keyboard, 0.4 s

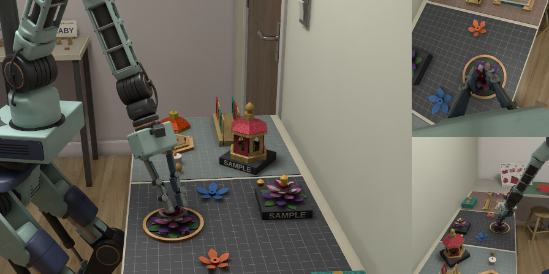R -78 648 1081, 32 87 -37, -76 1 -65, 24. Camera 716, 0 41 91, 100 1 0

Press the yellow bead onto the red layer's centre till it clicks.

> d40 r10 w31 q8 z8
